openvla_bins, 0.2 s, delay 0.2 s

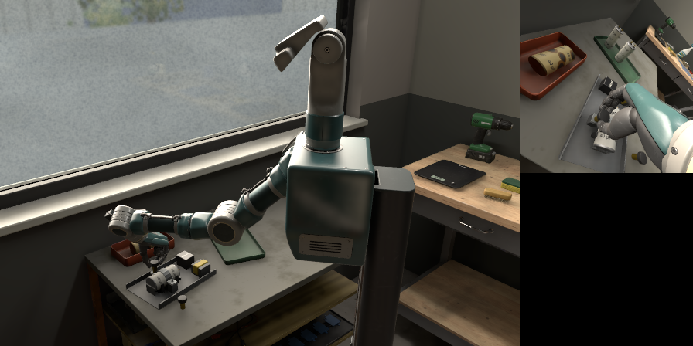R -338 283 1621, -2 91 41, 67 -29 68, 19, tips 15 29 124, 25 62 126, 6 64 126, -10 42 56, -22 42 51. Base. Camera 1800, 1 -92 -39

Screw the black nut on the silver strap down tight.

128 128 128 128 128 128 13 128 128 128 128 128 128 128 128 128 128 128 128 128 128 128 128 128 128
